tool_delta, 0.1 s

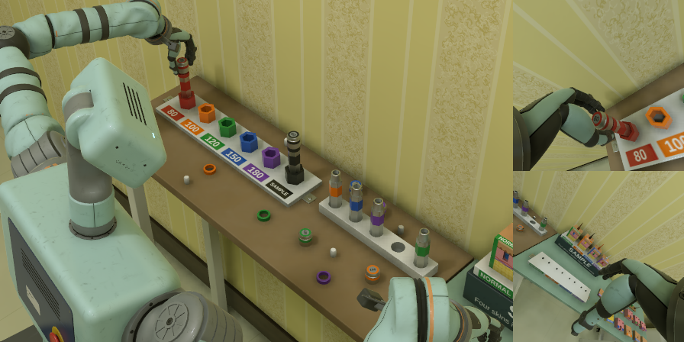R 207 908 633, 0 100 0, 82 0 57, 81, tips 13 -10 103, 18 89 104, 3 90 105. L -222 1112 1577, -1 100 -2, -53 -2 -85, 32, tips 13 -17 104, 20 -62 105, 6 -62 106. Base. Camera 1237, -3 67 74, 100 5 0

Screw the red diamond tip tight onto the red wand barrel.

R500500500500500500500 L499498499501501448501t500500500i500500500m500499500 B500500500
